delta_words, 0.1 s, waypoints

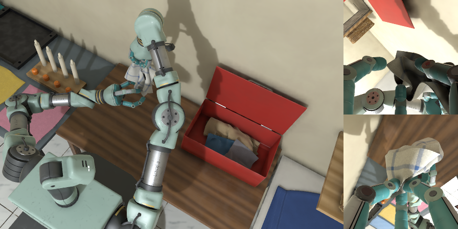R -26 858 742, -10 97 23, -45 16 -88, 3, tips 0 -9 148, 6 6 148, -9 7 149. L -29 1004 708, 94 -35 -3, 2 -1 100, 47, tips 0 32 147, 27 -16 147, -28 -16 147. Base. Camera 1232, 9 85 52, 99 -10 0

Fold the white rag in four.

R right 0 open 14t500521488i476484482m524485482 L near 6 tipnear 1 open 1t500500500i500500500m500500500 B500500500
